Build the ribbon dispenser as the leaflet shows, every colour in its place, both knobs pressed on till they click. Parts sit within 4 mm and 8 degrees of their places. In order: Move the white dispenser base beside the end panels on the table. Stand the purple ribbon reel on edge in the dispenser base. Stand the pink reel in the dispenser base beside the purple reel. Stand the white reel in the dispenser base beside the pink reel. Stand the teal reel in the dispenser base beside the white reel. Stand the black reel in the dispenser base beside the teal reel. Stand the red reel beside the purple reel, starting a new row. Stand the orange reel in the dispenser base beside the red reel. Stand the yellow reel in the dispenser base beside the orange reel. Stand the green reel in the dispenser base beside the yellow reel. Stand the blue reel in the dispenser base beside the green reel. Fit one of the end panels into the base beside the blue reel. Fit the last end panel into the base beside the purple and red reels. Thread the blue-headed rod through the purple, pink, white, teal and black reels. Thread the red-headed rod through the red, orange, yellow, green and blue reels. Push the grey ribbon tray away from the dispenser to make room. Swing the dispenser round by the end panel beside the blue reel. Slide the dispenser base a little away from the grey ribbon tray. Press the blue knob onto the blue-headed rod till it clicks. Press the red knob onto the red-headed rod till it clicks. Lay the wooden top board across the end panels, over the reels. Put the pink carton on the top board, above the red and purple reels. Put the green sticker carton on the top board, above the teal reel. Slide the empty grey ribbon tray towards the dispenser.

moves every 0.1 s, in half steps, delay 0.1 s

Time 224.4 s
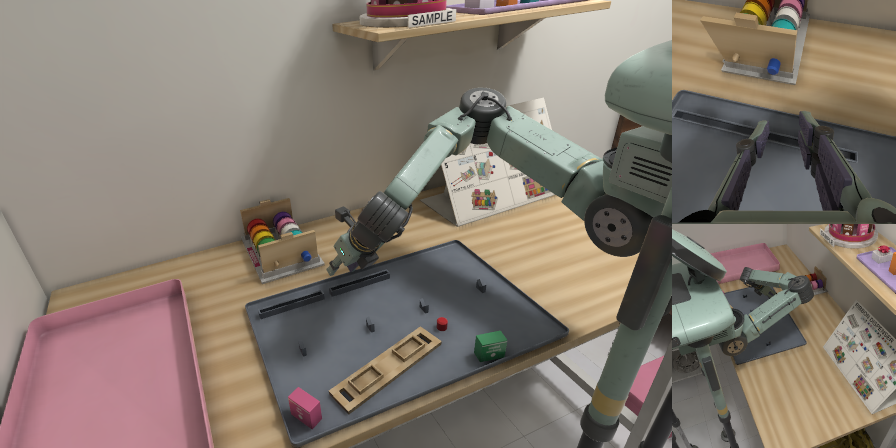C530 R495640453465580548581500559038e574570488

R555490461472484478500
R555492463470484476500
R555494463472484474500
R553496463474484474500
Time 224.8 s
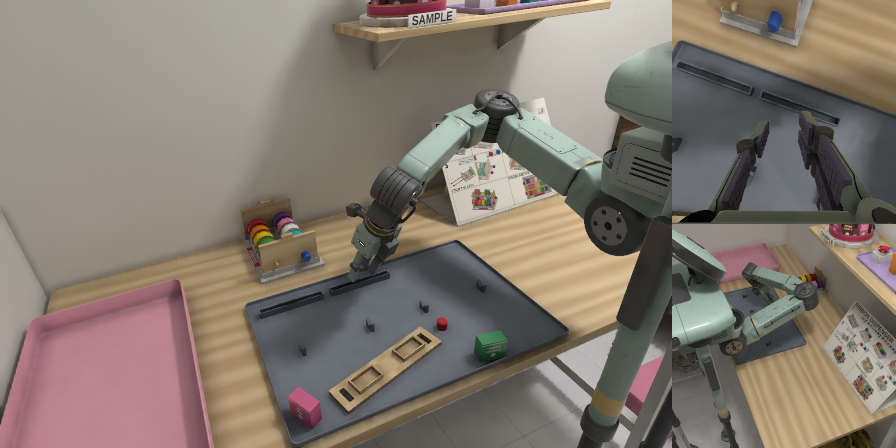C530 R506638445475593527573500568038e583572493

R555496461474484474500
R555498463474484474500
R554498465474484472500e514506508
R555500463476484472500e508508506
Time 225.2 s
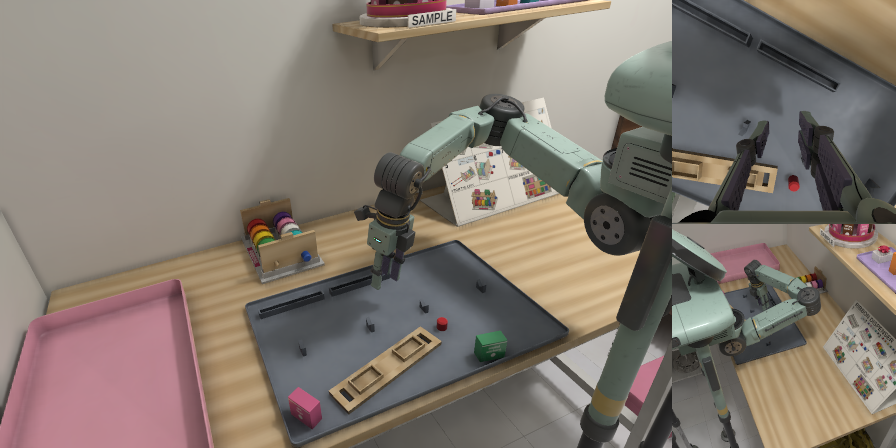C530 R518637437491599508565500576038e587576496

R555500461478484472500e498520504
R555502463478484470500
R554502465478484468500
R555504463478484468500
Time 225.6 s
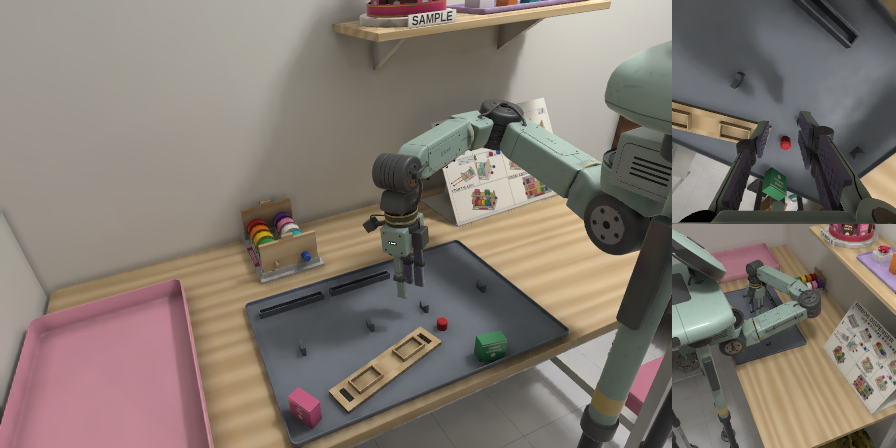C530 R529637429511599493555500583038e587579497

R555506463480484470500
R550512467484486472500
R540516475488488478500
R526516482492492486500
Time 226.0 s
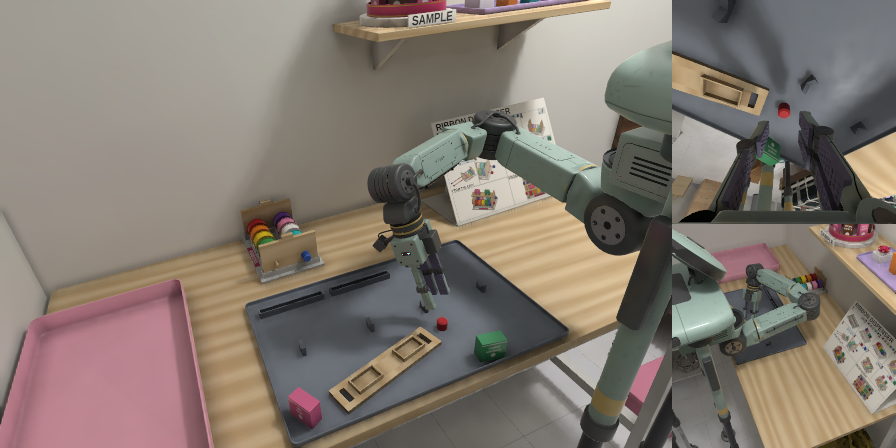C530 R540639422533593483546500589038e584585497

R516514490496496492500
R506508496
R502504498
hold
